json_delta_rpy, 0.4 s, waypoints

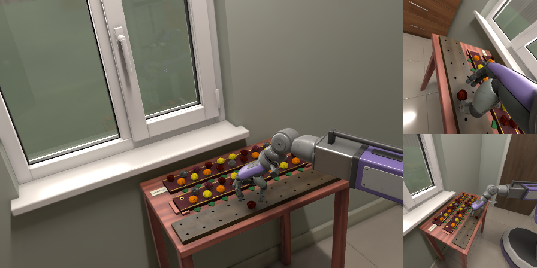R 528 461 59, 0 0 -100, 52 86 0, 46, tips 15 17 122, 24 78 123, 6 78 123, -9 31 78, -18 32 70. Camera -427 711 804, 88 -11 -46, -19 -97 -12

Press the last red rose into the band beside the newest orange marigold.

{"arm": {"position": {"x": 0.2, "y": -1.4, "z": -12.9}, "rotation": {"roll": 0.2, "pitch": -0.2, "yaw": 0.8}, "grip": 0.38, "thumb": {"thumb_x": 0.0, "thumb_y": 7.0, "thumb_z": 0.0}, "index": {"index_x": 0.0, "index_y": -7.0, "index_z": 0.0}, "middle": {"middle_x": 0.0, "middle_y": -7.0, "middle_z": 0.0}, "ring": {"ring_x": 0.0, "ring_y": -0.1, "ring_z": -0.3}, "little": {"little_x": 0.2, "little_y": 0.2, "little_z": 0.5}}}
